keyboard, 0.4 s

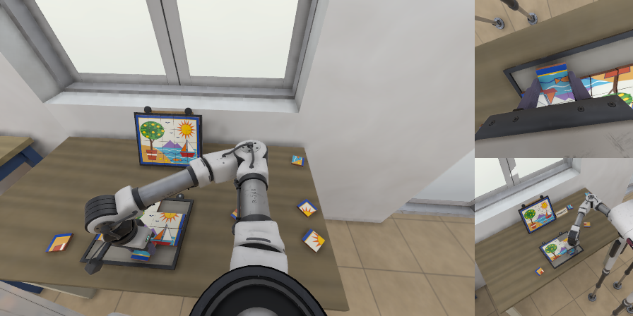R -290 588 192, 0 100 0, -99 0 14, 54. Base. Camera 635, 0 71 70, 100 0 0

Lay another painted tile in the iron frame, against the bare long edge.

> d6 f4 s3 q3 x9
